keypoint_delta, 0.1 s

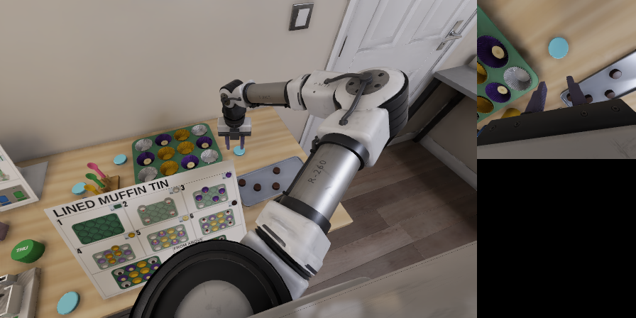R -13 568 506, 0 100 0, 100 0 1, 40. Base. Head -16 52. Camera 669, 0 79 62, 100 0 0

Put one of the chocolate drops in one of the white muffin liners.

R552500485500501498500501498 B500500500
